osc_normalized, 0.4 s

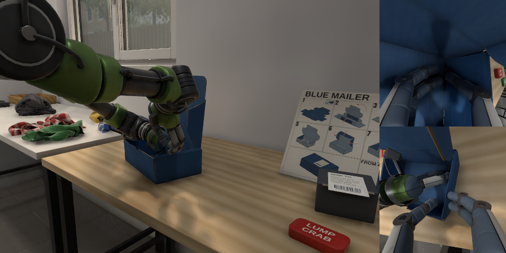R 426 -51 113, 38 28 -88, 6 -96 -27, 20, tips 0 -19 146, 12 18 147, -12 18 147. L 504 -26 24, 38 -60 -71, -20 -80 57, 8, tips 0 14 144, 12 -16 146, -12 -6 143. Base. Camera -72 -618 330, 70 68 -21, 70 -72 1

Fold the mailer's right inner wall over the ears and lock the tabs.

[-0.011, -0.002, 0.056, 0.376, 0.236, -0.098, 0.69, 0.000, 0.000, 0.000, 0.000, 0.000, 0.000, 0.000, 0.000, 0.000, -0.001, 0.002, -0.002, 0.000, 0.000, 0.000, 0.73, 0.000, 0.000, 0.000, 0.000, 0.000, 0.000, 0.000, -0.008, 0.006, 0.000, 0.000, 0.000]
